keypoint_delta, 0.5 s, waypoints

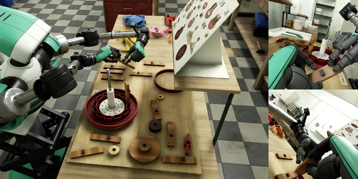R -98 671 1013, 68 68 30, 52 -72 46, 7, tips 14 33 124, 25 54 126, 6 56 125, -10 40 60, -21 39 54. L -47 694 1026, -69 54 -49, -37 32 87, 20, tips 15 -20 125, 15 -66 126, 7 -45 63, -10 -43 56, -22 -42 51. Base. Camera 826, -1 66 75, 100 1 0

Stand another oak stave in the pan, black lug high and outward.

R542459440441534498438553496t502516495i497491496m500493496r499502497l500501498 L470483483534552554519555538t500500500i500491500m500501511r501503506l501502508 B500500500
